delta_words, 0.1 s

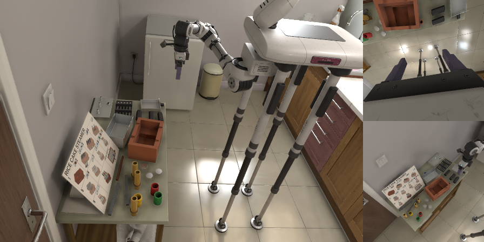R 64 695 1259, 0 100 0, -6 0 100, 92. Base. Camera 1113, 8 62 78, 99 -12 0

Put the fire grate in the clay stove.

R left 30 down 41 away 27 tipaway 0 B500500500
